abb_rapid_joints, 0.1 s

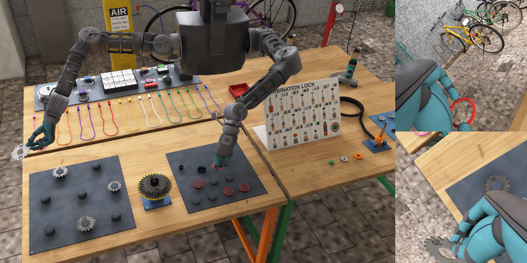R joints 44 103 -66 83 70 -47 -122, 387 -852 206, 47 -83 -30, -15 25 -96, 0, tips 15 40 123, 23 52 125, 6 52 124, -10 43 56. L joints 103 5 -112 68 74 -37 55, 682 -112 248, 15 -13 -98, -88 43 -19, 23, tips 16 -20 107, 17 -72 108, 6 -45 62, -10 -43 56. Torso joints 383. Base. Camera 1664 -391 1303, -74 15 -65, 18 98 2
T_ROB_R: MoveAbsJ [44.3,102.9,-65.6,83.4,70.3,-47.2,-122.4], vmax, fine, tool0;
T_ROB_R: g_MoveTo 0.0;
T_ROB_R: Set_thumb [14.9,40.4,123.4];
T_ROB_R: Set_index [23.1,52.4,124.6];
T_ROB_R: Set_middle [6.2,52.1,124.0];
T_ROB_R: Set_ring [-10.0,42.9,55.7];
T_ROB_L: MoveAbsJ [103.1,4.8,-112.5,68.0,74.1,-37.2,54.9], vmax, fine, tool0;
T_ROB_L: g_MoveTo 23.2;
T_ROB_L: Set_thumb [16.0,-20.4,106.8];
T_ROB_L: Set_index [16.5,-72.1,108.1];
T_ROB_L: Set_middle [6.3,-45.1,62.4];
T_ROB_L: Set_ring [-10.0,-42.9,55.6];
Set_torso [382.6];
Set_base [0.0,0.0,0.0];

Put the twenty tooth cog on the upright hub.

T_ROB_R: Set_thumb [17.0,56.1,117.3];
T_ROB_R: Set_index [21.6,45.3,121.1];
T_ROB_R: Set_middle [5.2,45.6,121.1];
T_ROB_R: Set_ring [-9.9,42.1,56.2];
T_ROB_L: MoveAbsJ [103.1,4.8,-112.5,68.1,74.0,-37.2,55.1], vmax, fine, tool0;
T_ROB_L: g_MoveTo 8.1;
T_ROB_L: Set_thumb [16.3,-26.5,104.8];
T_ROB_L: Set_index [17.6,-64.5,105.5];
T_ROB_L: Set_middle [6.3,-45.2,62.3];
T_ROB_L: Set_ring [-10.0,-43.0,55.6];
Set_base [0.0,0.0,-6.1];
